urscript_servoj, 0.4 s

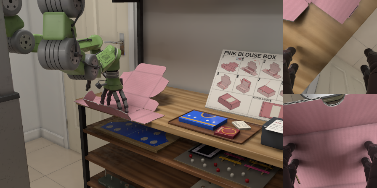R joints -27 -14 68 42 39 -117 -16, 459 -6 794, 1 0 -100, 14 99 0, 126, tips 18 -74 146, 18 74 146, -18 74 147, -18 -73 147. L joints 9 18 49 25 34 -104 -33, 625 276 815, 10 0 -99, -55 83 -6, 126, tips 19 75 147, 18 -74 146, -18 -74 146, -18 74 146. Torso joints 699. Base. Camera -516 -1045 1266, 72 64 -28, 66 -75 -1
servoj([-0.4707, -0.2436, 1.1789, 0.7341, 0.6784, -2.0418, -0.2758]) # right
rq_move(0) # right
set_thumb([0.018, -0.074, 0.146]) # right
set_index([0.018, 0.074, 0.146]) # right
set_middle([-0.018, 0.074, 0.147]) # right
set_ring([-0.018, -0.073, 0.147]) # right
servoj([0.1514, 0.3112, 0.8551, 0.4345, 0.5874, -1.8119, -0.5694]) # left
rq_move(0) # left
set_thumb([0.019, 0.075, 0.147]) # left
set_index([0.018, -0.074, 0.146]) # left
set_middle([-0.018, -0.074, 0.146]) # left
set_ring([-0.018, 0.074, 0.146]) # left
set_torso([0.699])
set_base([0.000, 0.000, 0.0000])

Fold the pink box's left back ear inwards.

servoj([-0.4689, -0.2365, 1.1447, 0.7304, 0.6589, -2.0057, -0.2940]) # right
rq_move(17) # right
set_thumb([0.018, -0.069, 0.149]) # right
set_index([0.018, 0.072, 0.147]) # right
set_middle([-0.018, 0.068, 0.149]) # right
set_ring([-0.018, -0.066, 0.150]) # right
servoj([0.1094, 0.2136, 0.9200, 0.4718, 0.5851, -1.8218, -0.5229]) # left
set_thumb([0.019, 0.074, 0.147]) # left
set_index([0.018, -0.074, 0.147]) # left
set_torso([0.698])
set_base([0.000, 0.000, 0.0004])
